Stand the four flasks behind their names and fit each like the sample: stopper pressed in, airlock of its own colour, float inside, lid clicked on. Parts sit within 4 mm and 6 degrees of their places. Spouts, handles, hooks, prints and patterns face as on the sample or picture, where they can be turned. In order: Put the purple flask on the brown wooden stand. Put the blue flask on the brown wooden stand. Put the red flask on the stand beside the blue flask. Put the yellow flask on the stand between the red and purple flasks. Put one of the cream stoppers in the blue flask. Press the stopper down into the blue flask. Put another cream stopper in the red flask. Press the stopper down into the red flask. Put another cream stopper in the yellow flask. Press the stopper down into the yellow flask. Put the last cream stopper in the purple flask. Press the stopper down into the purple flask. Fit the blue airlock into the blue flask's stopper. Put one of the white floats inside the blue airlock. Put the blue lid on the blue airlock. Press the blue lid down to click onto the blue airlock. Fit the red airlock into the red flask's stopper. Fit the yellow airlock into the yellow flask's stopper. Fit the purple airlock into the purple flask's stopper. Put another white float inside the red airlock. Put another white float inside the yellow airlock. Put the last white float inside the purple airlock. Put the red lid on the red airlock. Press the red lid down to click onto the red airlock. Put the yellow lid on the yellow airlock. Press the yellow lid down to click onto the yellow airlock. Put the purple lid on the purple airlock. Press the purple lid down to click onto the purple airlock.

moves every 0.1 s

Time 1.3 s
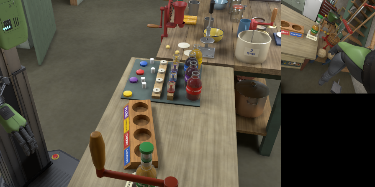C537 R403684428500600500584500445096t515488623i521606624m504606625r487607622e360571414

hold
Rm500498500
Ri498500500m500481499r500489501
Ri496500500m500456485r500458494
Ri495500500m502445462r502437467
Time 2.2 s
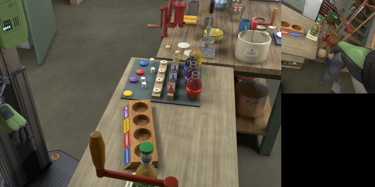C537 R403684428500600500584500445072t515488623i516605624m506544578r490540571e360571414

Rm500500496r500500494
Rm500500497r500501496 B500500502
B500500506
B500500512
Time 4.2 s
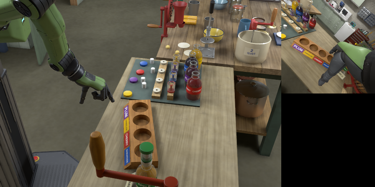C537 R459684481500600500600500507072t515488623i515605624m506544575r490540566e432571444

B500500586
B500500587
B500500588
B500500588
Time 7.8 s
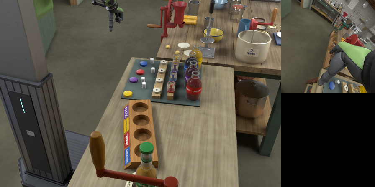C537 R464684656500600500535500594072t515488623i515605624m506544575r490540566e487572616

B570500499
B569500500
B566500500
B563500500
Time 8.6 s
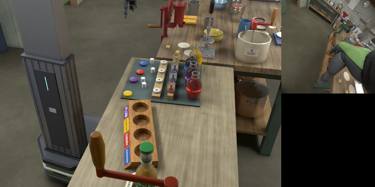C537 R483684706500600500535500594072t515488623i515605624m506544575r490540566e505572664

B525500500
B515500500
hold
B500500496
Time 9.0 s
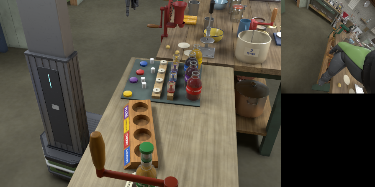C537 R485684711500600500535500594072t515488623i515605624m506544575r490540566e508572671

B499500488
B500500478
B500500470
B500500463
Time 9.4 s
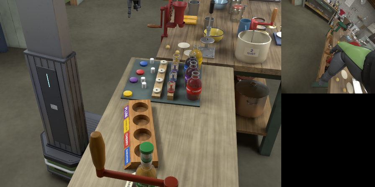C537 R490684704500600500541500591072t515488623i515605624m506544575r490540566e509572664

B500500455
B500500448
B500500442
R500500499 B500500436
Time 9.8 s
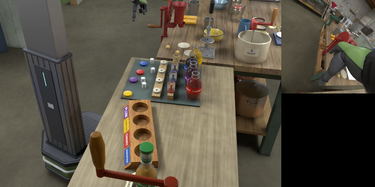C537 R499684687500600500555500583072t515488623i515605624m506544575r490540566e512572646

B501500430
B500500426
B500500422
B500500420
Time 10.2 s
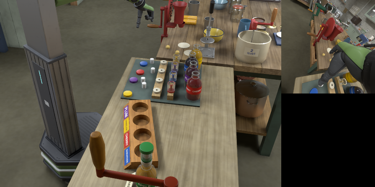C537 R507684662500600500572500569072t515488623i515605624m506544575r490540566e511572619

B500500417
R500500500 B500500415
B500500415
B500500416
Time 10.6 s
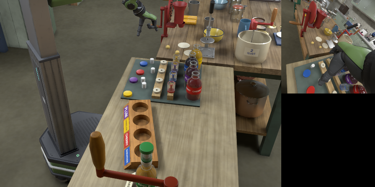C537 R510684632500600500587500549072t515488623i515605624m506544575r490540566e503572589

B500500416
B500500417
B500500420
B500500425
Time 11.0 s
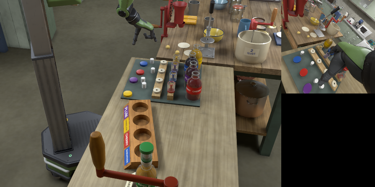C537 R505684603500600500596500527072t515488623i515605624m506544575r490540566e488572563

B500500429
B500500435
B500500440
B500500446
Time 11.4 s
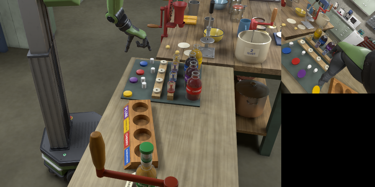C537 R496684582500600500600500508072t515488623i515605624m506544575r490540566e471572545

B500500453
R501500501 B500500460
B500500468
B500500477
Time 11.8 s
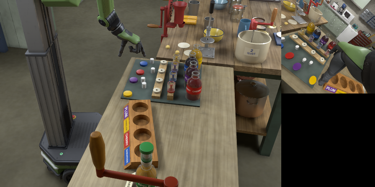C537 R490684571500600500600500497072t515488623i515605624m506544575r490540566e460572537

R500500501 B500500485
R501500501 B500500493
hold
R500500501
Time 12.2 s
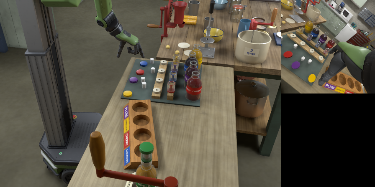C537 R488684569500600500600500495072t515488623i515605624m506544575r490540566e457571535

hold
hold
hold
R509494495500494499500t500506502i500494502
R517488490501489498500t500512501i500489501
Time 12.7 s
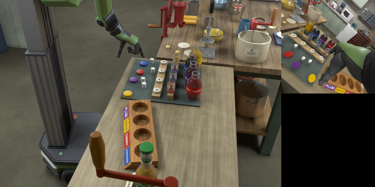C537 R488684569500600500600500496072t515488623i515605624m506544575r490540566e455571533

R515485488504490495500i500488501
R509486489508495493500t500511500i500489500
R504489492512500491500t500511500i500488500
R501492495514504490500t500512500i500488500
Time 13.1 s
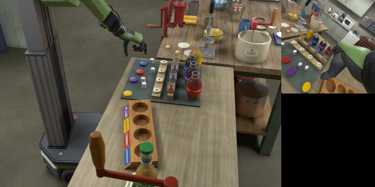C537 R495678564509599511599490506047t515504625i516588626m506544575r490540566e435578519

R500495497514506490500t500501500i500499500
R501497498513508490500t501517499i501484499m500500498r500500499
R502499498513509490500t500502500i500496500m500500499r500499500
R503500499513509490500t499503500i499498500r500500501
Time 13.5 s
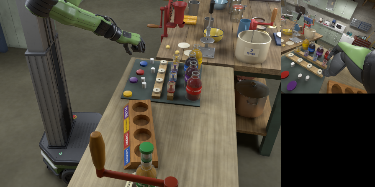C537 R496676564525593528597476492027t516517624i516574625m506544573r490540566e413600509

R503501499513510490500t499498500m500500501r500500501
R504502499513511490500
R506504500513511491500
R507505500512512492500
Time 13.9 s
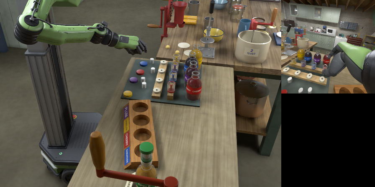C537 R499676564543581540590466472031t515515624i515579626m506544574r490540567e396627513

R509507500512513492500
R511507501512514493500e481565537
R512508503512514494500
R516509504512514495500
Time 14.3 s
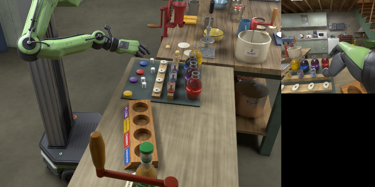C537 R503679564558569543579465449031t515515624i515579626m506544574r490540567e388653527

R520510505511514497500
R525512508509514499500
R532511511506513502500
R538510513502511505500
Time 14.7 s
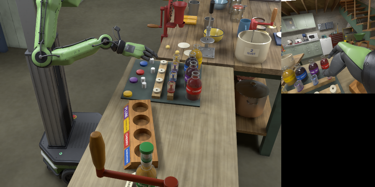C537 R514683567568562539566471430031t515515624i515579626m506544574r490540567e394677551

R541508513498506508500
R541507512494501510500
R539504511490498511500
R536502510489495512500
